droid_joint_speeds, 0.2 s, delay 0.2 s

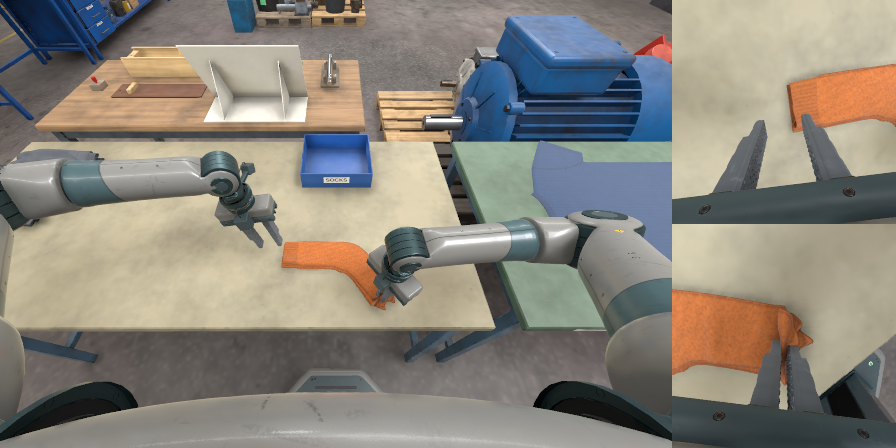R joints 57 37 -95 129 52 -88 149, 384 -126 15, 3 2 -100, -81 -58 -4, 8. L joints 74 47 -96 116 75 -69 71, 511 184 83, 0 -17 -98, 1 -98 17, 44. Torso joints 789. Base. Head 0 54. Camera 127 0 704, 58 0 -81, 0 -100 0

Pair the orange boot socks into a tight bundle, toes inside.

[0.04, 0.00, 0.03, 0.05, 0.06, -0.05, 0.03, 0.94, 0.00, 0.00, 0.00, 0.00, 0.00, 0.00, 0.00, 0.66, 0.000, 0.000, 0.000, 0.00, 0.00, 0.00]
